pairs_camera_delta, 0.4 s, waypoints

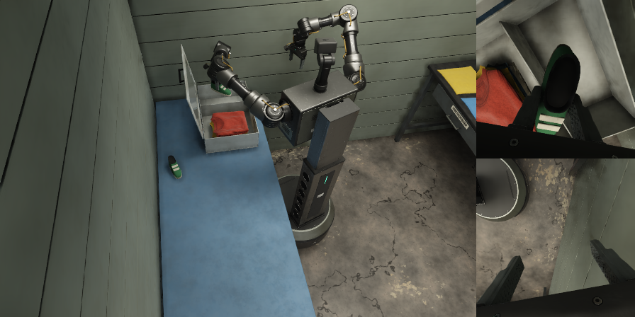R 367 -608 2279, 0 60 80, -56 -67 50, 91. L -119 -463 2294, 0 61 80, 52 -68 52, 37. Base. Camera 1772, 0 -60 -80

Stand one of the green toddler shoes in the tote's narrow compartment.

R: position x=+0 y=+0 z=+0 | L: position x=-53 y=-1 z=+26 rotation rx=+0.0 ry=-15.3 rz=-20.2 grip=-6 | base forward=+0 left=+0 turn_left=+0.0
